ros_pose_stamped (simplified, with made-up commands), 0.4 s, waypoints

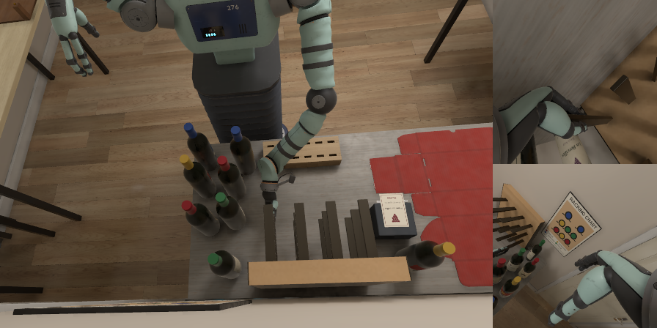R 329 -238 687, 0 0 -100, 100 0 0, 81, tips 13 -10 103, 18 89 104, 3 90 105. L 576 91 92, 96 -8 27, -26 7 96, 5, tips 12 -27 105, 18 -44 106, 3 -45 105. Base. Camera 797 129 1140, -39 -10 -91, 2 99 -12
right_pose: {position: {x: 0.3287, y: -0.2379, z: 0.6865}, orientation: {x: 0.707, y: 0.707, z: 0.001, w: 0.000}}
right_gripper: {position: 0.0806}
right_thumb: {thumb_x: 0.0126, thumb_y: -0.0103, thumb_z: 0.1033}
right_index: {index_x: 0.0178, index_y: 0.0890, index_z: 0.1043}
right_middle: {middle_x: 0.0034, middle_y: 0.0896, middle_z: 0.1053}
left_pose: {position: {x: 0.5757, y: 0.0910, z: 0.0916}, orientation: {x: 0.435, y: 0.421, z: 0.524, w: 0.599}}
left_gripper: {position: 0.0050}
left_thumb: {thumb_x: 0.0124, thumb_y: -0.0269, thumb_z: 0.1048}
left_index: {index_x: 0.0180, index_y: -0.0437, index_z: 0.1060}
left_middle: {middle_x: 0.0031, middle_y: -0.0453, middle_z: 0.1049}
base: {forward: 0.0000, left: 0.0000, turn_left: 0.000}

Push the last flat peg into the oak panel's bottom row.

right_pose: {position: {x: 0.3289, y: -0.2377, z: 0.6865}, orientation: {x: 0.707, y: 0.707, z: 0.000, w: 0.001}}
left_pose: {position: {x: 0.6050, y: 0.0924, z: 0.0954}, orientation: {x: 0.443, y: 0.424, z: 0.514, w: 0.600}}
left_gripper: {position: 0.0003}
left_thumb: {thumb_x: 0.0144, thumb_y: -0.0439, thumb_z: 0.0988}
left_index: {index_x: 0.0170, index_y: -0.0328, index_z: 0.1020}
left_middle: {middle_x: 0.0041, middle_y: -0.0423, middle_z: 0.1039}
base: {forward: 0.0000, left: -0.0002, turn_left: 0.000}
